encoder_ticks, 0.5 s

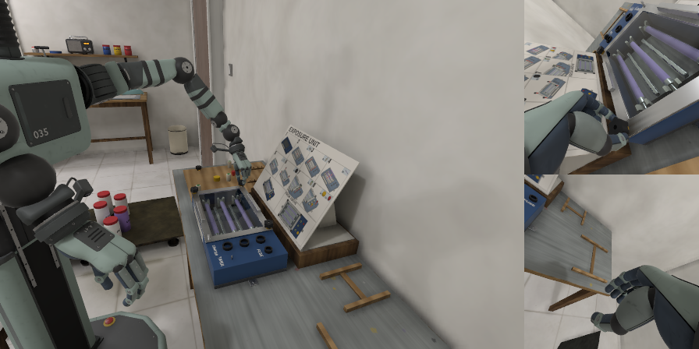R joints 146 38 13 134 27 25 -21, 444 -250 1040, 0 0 -100, 100 0 0, 35, tips 12 15 104, 17 62 105, 3 63 105, -10 63 102. L joints 112 57 1 79 -20 -28 -89, 465 438 895, 0 -1 -100, -72 69 0, 12, tips 12 -23 104, 13 -57 105, 6 -38 52, -8 -36 47. Torso joints 838. Base. Camera 695 -518 1376, -14 90 -42, 99 17 4
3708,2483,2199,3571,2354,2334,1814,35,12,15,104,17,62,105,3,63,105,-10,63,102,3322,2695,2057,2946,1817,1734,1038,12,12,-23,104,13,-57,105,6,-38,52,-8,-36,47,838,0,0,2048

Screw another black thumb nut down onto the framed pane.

3707,2482,2200,3570,2355,2334,1815,35,12,15,104,16,62,105,3,63,105,-10,63,102,3323,2699,2055,2942,1816,1729,1039,17,12,-19,104,12,-59,105,6,-38,53,-8,-35,47,838,0,0,2048
